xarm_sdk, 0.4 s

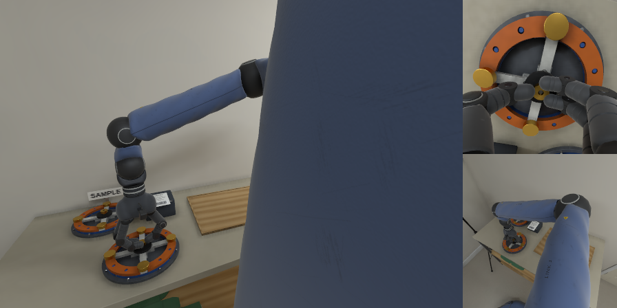R 695 171 42, 0 -1 -100, -2 100 -1, 9, tips 0 -19 158, 15 8 157, -15 17 161. Base. Camera 64 229 491, 82 -51 -26, -53 -85 -1
arm.set_servo_cartesian([694.8, 170.8, 41.9, -179.4, -0.1, -179.0])
arm.set_gripper_position(49)
arm.move_thumb(0.0, -18.6, 158.1)
arm.move_index(15.2, 8.3, 157.4)
arm.move_middle(-15.2, 17.1, 161.5)
base.move(0.0, 0.0, 0.0)

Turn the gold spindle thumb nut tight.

arm.set_servo_cartesian([695.0, 171.1, 41.6, -179.7, -0.1, -178.4])
arm.set_gripper_position(61)
arm.move_thumb(0.0, -20.2, 158.2)
arm.move_index(15.2, 10.4, 157.6)
arm.move_middle(-15.2, 18.7, 161.7)
